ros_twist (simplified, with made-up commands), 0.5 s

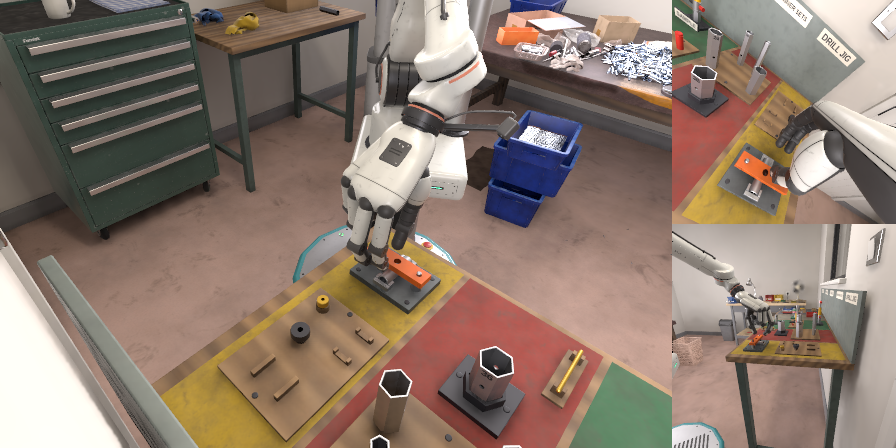R 586 8 88, 0 1 -100, 84 -54 0, 34, tips 21 39 176, 33 94 177, 9 95 177, -14 57 93, -31 56 84. Base. Camera 1096 -1 556, -76 -12 -64, -17 99 2

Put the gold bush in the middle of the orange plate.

twist: {linear: {x: 0.091, y: -0.118, z: -0.018}, angular: {x: -0.02, y: -0.02, z: -0.01}}
gripper: {position: 0.034}
thumb: {thumb_x: 0.000, thumb_y: -0.007, thumb_z: 0.003}
index: {index_x: 0.001, index_y: 0.003, index_z: 0.002}
middle: {middle_x: 0.001, middle_y: 0.002, middle_z: 0.001}
ring: {ring_x: 0.000, ring_y: -0.001, ring_z: 0.005}
little: {little_x: 0.001, little_y: 0.000, little_z: 0.004}
cmd_vel: {linear: {x: 0.000, y: 0.000}, angular: {z: 0.000}}
